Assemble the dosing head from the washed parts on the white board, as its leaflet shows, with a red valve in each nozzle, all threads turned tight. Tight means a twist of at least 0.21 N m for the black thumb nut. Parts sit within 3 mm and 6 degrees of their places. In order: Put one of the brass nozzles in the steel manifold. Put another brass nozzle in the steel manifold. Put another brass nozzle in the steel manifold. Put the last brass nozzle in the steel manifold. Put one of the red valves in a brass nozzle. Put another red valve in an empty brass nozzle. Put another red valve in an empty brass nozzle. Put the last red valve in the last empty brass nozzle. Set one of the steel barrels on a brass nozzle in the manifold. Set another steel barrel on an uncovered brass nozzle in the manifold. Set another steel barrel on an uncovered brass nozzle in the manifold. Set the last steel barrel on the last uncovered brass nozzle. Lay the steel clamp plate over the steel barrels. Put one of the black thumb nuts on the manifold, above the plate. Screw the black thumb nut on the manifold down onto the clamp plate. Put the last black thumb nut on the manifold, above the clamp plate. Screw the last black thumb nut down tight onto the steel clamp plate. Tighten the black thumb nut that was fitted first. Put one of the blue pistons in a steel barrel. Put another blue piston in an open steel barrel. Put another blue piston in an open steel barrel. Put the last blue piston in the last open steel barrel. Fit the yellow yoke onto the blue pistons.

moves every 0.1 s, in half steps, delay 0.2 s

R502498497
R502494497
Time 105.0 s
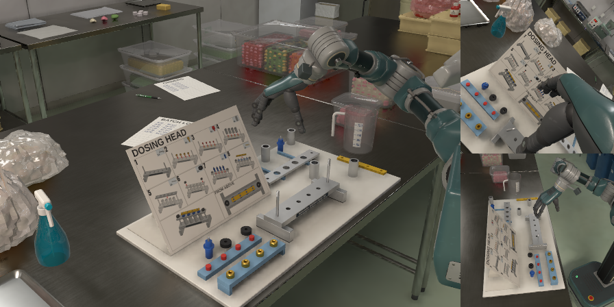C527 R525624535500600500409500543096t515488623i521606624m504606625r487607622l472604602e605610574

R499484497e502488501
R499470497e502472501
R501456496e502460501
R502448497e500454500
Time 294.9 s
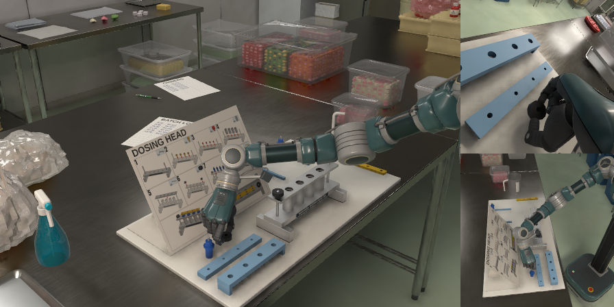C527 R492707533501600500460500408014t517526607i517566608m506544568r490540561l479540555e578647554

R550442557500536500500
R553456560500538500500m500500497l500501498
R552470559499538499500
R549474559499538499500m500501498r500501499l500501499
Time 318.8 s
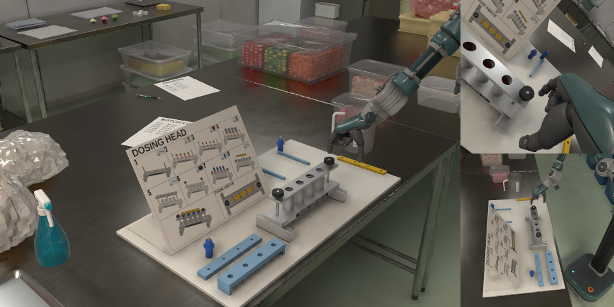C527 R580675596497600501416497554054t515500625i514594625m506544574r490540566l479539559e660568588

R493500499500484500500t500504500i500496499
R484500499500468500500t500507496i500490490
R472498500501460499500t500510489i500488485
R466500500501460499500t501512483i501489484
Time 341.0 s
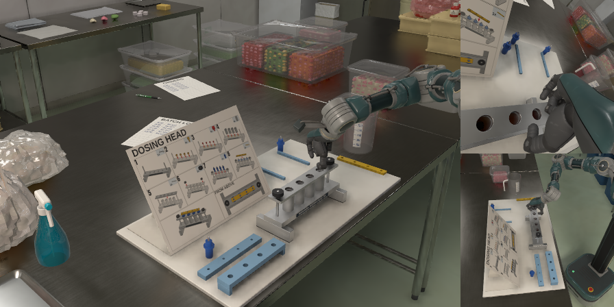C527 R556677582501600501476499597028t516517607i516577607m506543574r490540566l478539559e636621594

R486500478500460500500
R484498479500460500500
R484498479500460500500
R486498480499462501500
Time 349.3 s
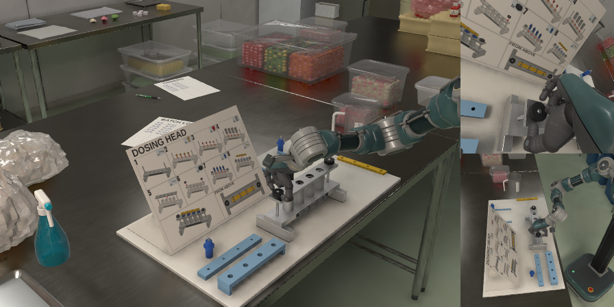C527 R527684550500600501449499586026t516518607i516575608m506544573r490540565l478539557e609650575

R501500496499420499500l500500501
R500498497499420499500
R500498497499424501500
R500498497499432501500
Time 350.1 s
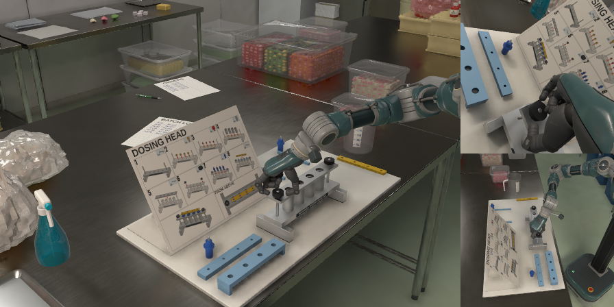C527 R527684550500600501400500503026t516519607i516575608m506544574r490540566l479539560e624632590

R503500497500500500500
Rt500503500i500497500
Rt501505500i501495500
Ri501495500
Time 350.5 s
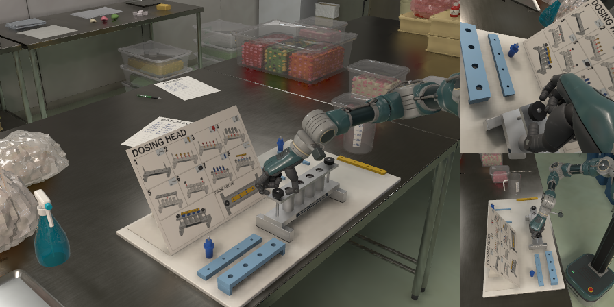C527 R527684550500600501400500496025t516519607i516575608m506544574r490540566l479539560e625631590

Ri501495500
Ri500495500
Rt500502500i500495500
Rt500503500i500500499
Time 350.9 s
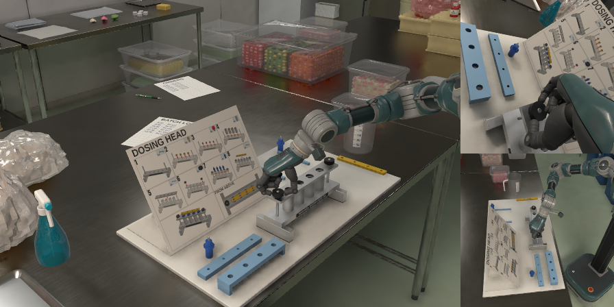C527 R527684550500600501400500497018t517523607i517568608m506544574r490540566l479539560e625631590

Rt500502498i501497498
Rt501508497i502491496m500500497r500500497l500500498
Rt501509496i502488495l501500497
R501498499500502500500t501505498i501493497m500500497r500500497
R503498497500518500500m500500497r500500497l501501497
R503498497500536500500t501506498i501492497m500500497r500500497e491512494
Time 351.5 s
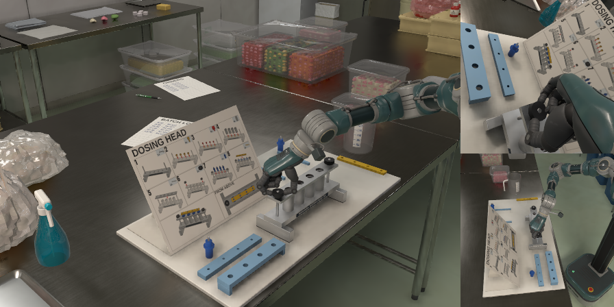C527 R527684550500600501400500497015t517525606i518567608m506544571r490540564l479539557e625631590

R503498497500550500500t501508497i501490496m500500497r500500497l500500498
R501498499500558500500t502509496i502488495m500500497r500500497l500500498
R501498499500564500500t503511496i502487494m500500497l500500498
R500498497501566501500t504512495i502486493m500500497r500501497l500501498
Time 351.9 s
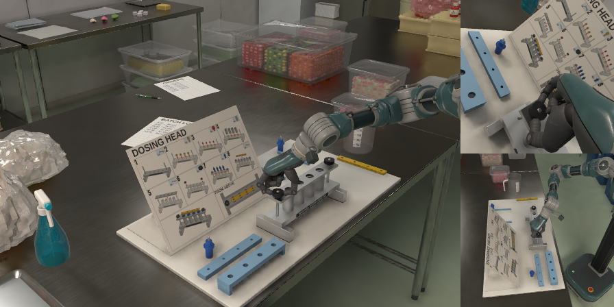C527 R527684550500600500402500522015t515525607i517567608m506544568r490540560l479540555e623634589

R501498496501566501500t505513494i502486493m500500497l500501498
R500498494501568499500t505513495m500501498
R499498496501566499500r499501499l500501499
R499498496500560500500
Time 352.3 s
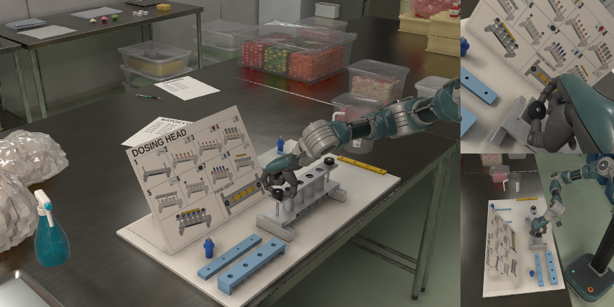C527 R528684551499600500422499563014t514526606i517566607m506544564r490541557l479541552e617642583

R500498497501544501500e468518472
R500498497501528501500t507513494m500501499r500501499
R500498497501518499500
R500498497500516500500
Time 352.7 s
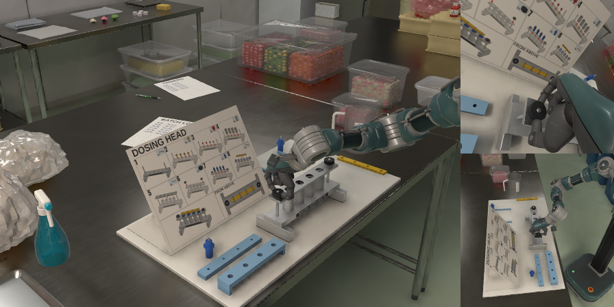C527 R528684550500600501449499586014t513526607i517566607m506545563r490542557l478542551e609650575

R497498497500516500500
R497498497500516500500
hold
Rt508513494i502487494
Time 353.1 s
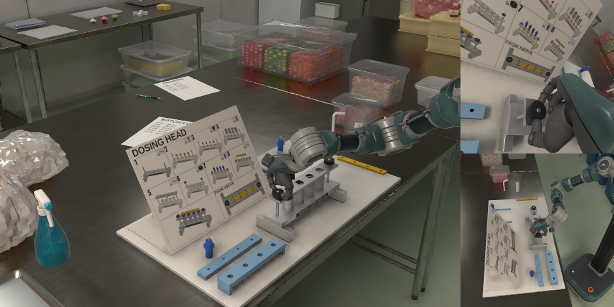C527 R528684550500600501459499591015t513526607i517566607m506546562r490542556l478542551e607651573

R497498497500502500500
hold
R501498499500500500500
hold
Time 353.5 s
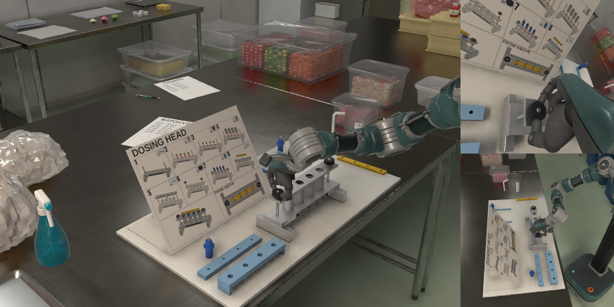C527 R528684550500600501462499592015t513526607i517566607m506546562r490542556l478542551e606651572

hold
Rt508514494
R501498499500500500500
hold
hold
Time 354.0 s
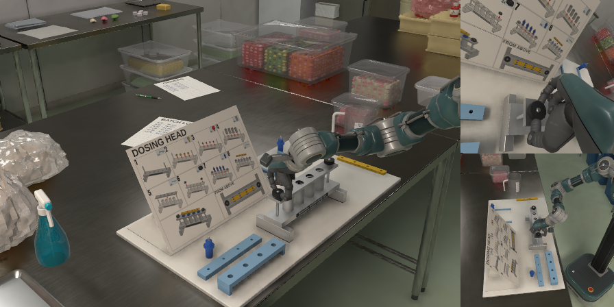C527 R528684550500600500461499592015t514526607i517566607m506546562r490542556l478542551e606651572

hold
Rt507513495i502488495
Rt504506498i501494498
Rt500499500i500499500
Ri500501500
Rt500498500i500502500
Rt500498500i500503500
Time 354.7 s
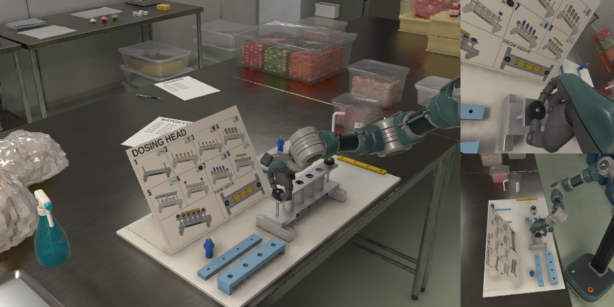C527 R528684550500600500461500592016t515525607i518566608m506546562r490542556l478542551e607651572

Rt500496500i500504500
Rt499492501i499507500m500499505r500498503l500499503
Rt501495500m500498507r500498506
Rt502498499m500498507r500498506l501498506
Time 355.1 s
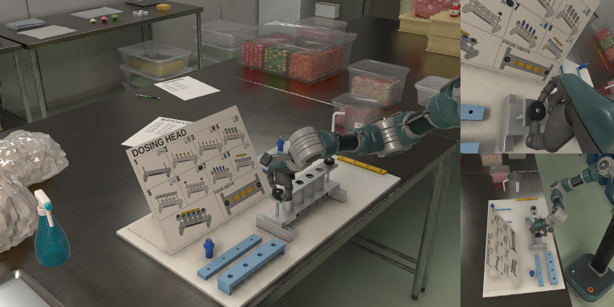C527 R528684550500600500461500592021t514522607i517570608m506545562r490542556l478542551e606651572

Rm500499507r500500503
R500500497500488500500t501501499m500500505r500500502l500500503
R499500496501466499500r500500502l500500502
R497500497501446499500r500500502
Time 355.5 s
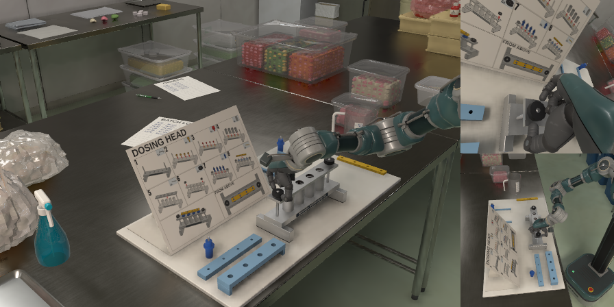C527 R528684550500600500461500592026t516518607i517575608m506543572r490540562l479539557e606651572

R500498497500432500500r500500502
R501498499500424500500r500500502l500500501
R503498497500420500500
R501498496499420501500e549440547
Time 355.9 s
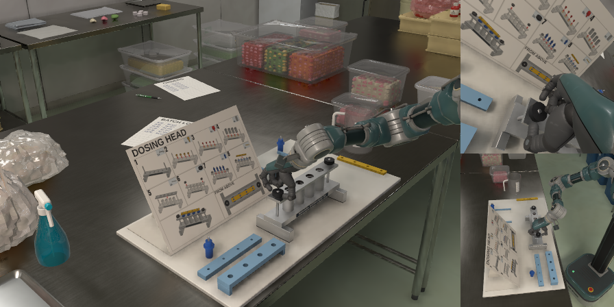C527 R527684550501600501429500570026t516518606i517575608m506543574r490540565l479539559e612647578

R500500497499422501500
R500498497499428501500
R500498497497436500500
R500498497499454501500
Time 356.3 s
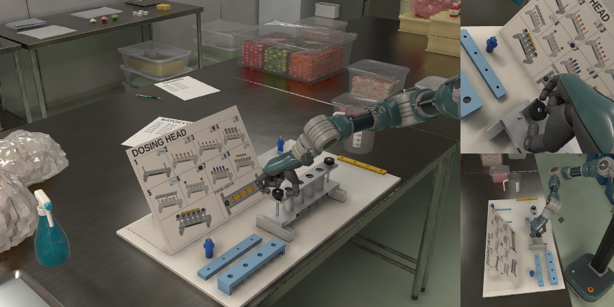C527 R527684550500600501403500522026t516518606i517575608m506543574r490540566l478539559e622636587

hold
hold
hold
hold
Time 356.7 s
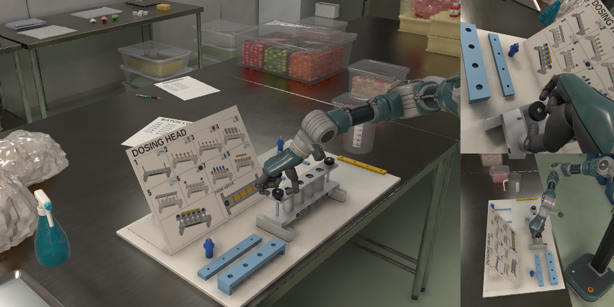C527 R527684550499600501400499496026t516518606i517575608m506543574r490540566l478539559e625631590

Ri500499500
Rt500505500i500495500
Rt501505500
Ri501495500
Ri501495500
Rt500501500i501495500
Rt500498500i500499500
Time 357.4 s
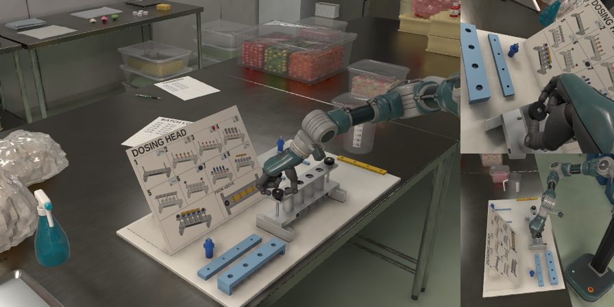C527 R527684550499600501400499497019t517523606i517570608m506543574r490540566l478539559e625631590

Rt500504498i501495497m500500499r500500499l501500499
Rt501511497i502490495m500500497r500500497l501500497
Rt501515495i502486493
Rt501513496m500500497r500500497
R503498497501510499500t502515495i503484493m500500497r500500497l500500498
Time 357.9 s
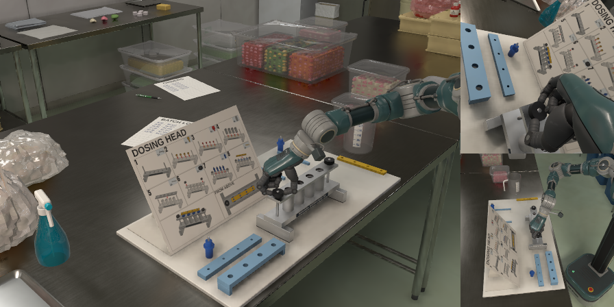C527 R527684550499600501400499497016t517524606i518567607m506544572r490540564l479540558e625631590

R501498499500528500500t502515495i503484493m500500497l500500498
R501498499500546500500m500500497r500500497l501501498
R503500497500556500500m500500497r500500497l501501498
R503500497500562500500
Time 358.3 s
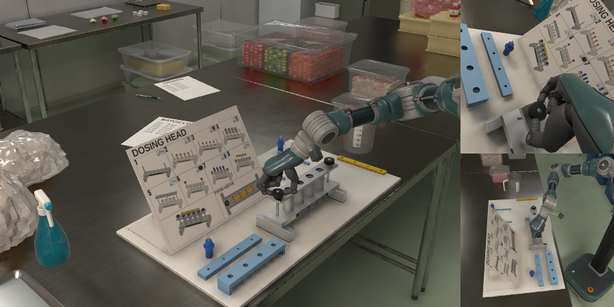C527 R527684550500600500400500508015t515525607i518567608m506544568r490540561l479540555e624632590

R503500497501564501500m500500497r500501498l500500498
R503500497501566501500
R501500496501568499500e454540464
R501500496501558499500t508514494m500501499r499501499l500501499
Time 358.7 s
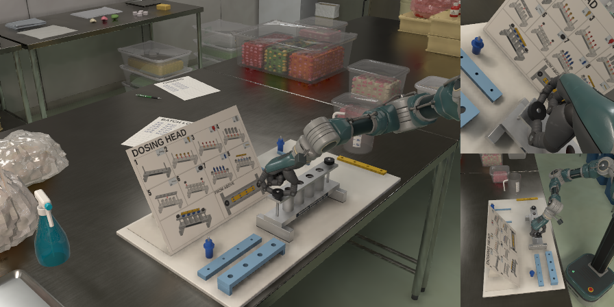C527 R527684551499600500413499549014t512526607i518566608m506544565r490540558l479541553e620640585

R501500496501540499500
R503500497500528500500
R500498497500492500500t510514493m500501499r500501499l500501499
hold
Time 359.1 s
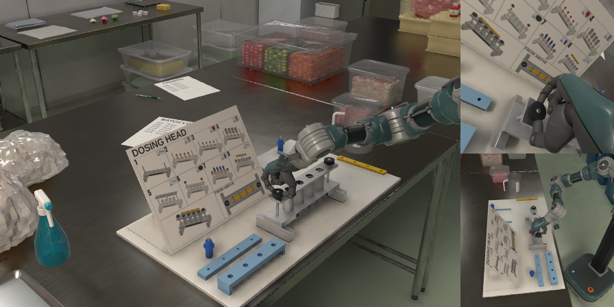C527 R528684551500600501434499575014t511526607i518566608m506545563r490541557l478541552e613646579

hold
hold
hold
R498498493500510500500t509515493i502486493r500501500
R498498493500520500500
